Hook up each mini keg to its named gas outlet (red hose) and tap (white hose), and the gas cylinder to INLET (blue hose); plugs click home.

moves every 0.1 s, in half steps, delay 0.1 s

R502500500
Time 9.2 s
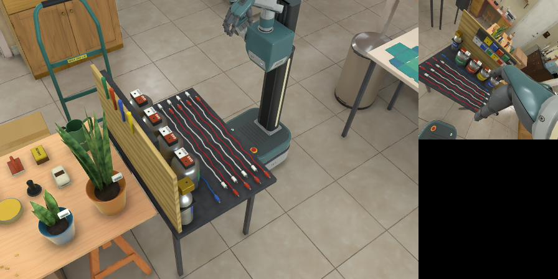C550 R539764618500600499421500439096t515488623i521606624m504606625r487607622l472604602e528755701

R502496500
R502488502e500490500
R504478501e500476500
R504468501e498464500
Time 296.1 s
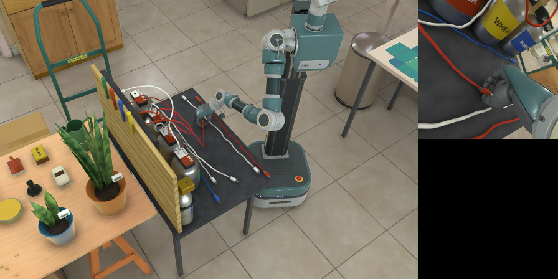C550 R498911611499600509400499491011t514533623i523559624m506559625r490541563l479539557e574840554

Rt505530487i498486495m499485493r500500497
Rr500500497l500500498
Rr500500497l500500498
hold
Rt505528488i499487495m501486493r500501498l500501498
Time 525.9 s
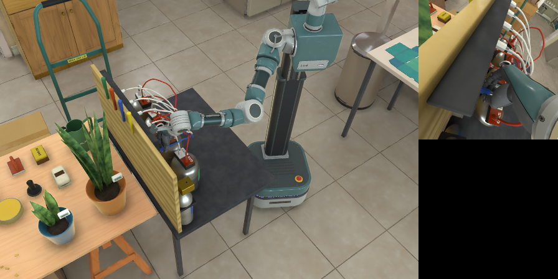C550 R457841514491596475454518587011t515533624i524558625m507560625r490543556l478542551e546811541

hold
hold
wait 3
R496498499
R489498496
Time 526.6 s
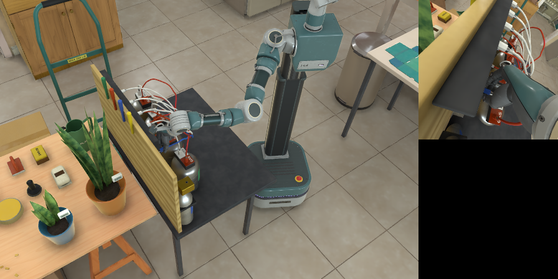C550 R457841514491596475454518587011t515533624i524558625m507560625r490543556l478542551e546811541

R487498496
R491498497
hold
Rt505521492i498491497m499488494
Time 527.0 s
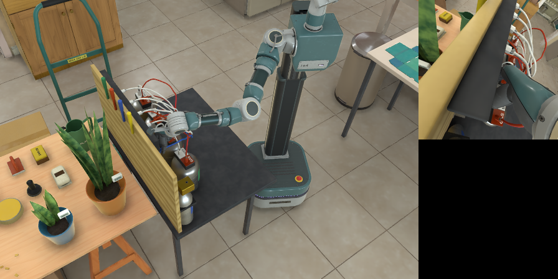C550 R455841512491596475454518587011t513533624i524558625m507560625r490543556l478542551e543809541

R500498502
hold
hold
hold
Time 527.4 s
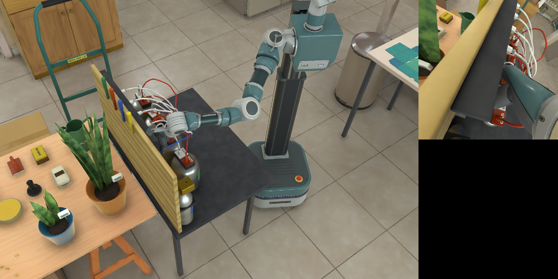C550 R454841512491596475454518587011t513533624i524558625m507560625r490543556l478542551e543809541

hold
Rt506522492m499489495
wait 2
R497498494t507531487i497487495m499485493
R496496486t507534484i497485494m499483491
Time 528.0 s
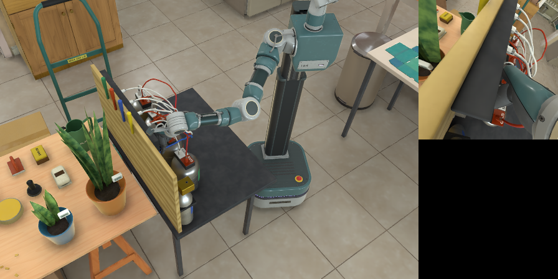C550 R454841512491596475454518587011t514533624i524558625m506560625r490543556l478542551e543809541

R496494484t507534484
R496496484i496483493m498482491
R497496490
R497498496
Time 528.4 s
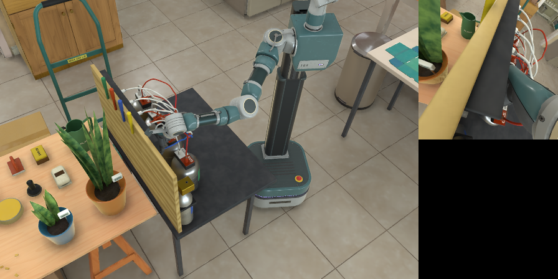C550 R453841510491597475454518587010t514534624i524559625m507560625r490543556l478542551e541807542

R499500504
R500500510
hold
R501498506
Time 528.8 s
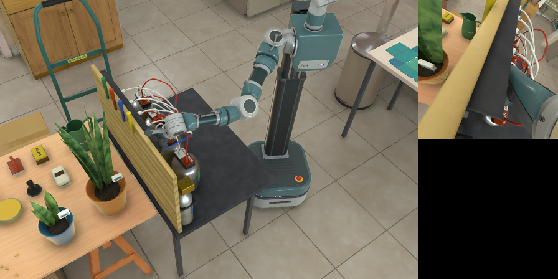C550 R453841510491596475454518587010t513534624i522559625m505560625r490543556l478542551e541807542

R503498506
hold
hold
Rt506526490i499487495m501487494
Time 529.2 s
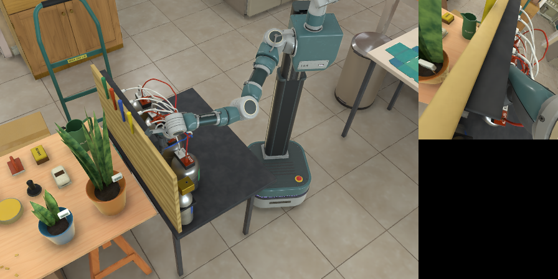C550 R453841510491596475453518587010t513534624i522559625m505559625r490543556l478542551e541808542

Rt502509497i500495498m500495498
Rt500499500i500501500m499500500
Rt500499500i499502500m499501500
Rt500499500i499503500m500502500
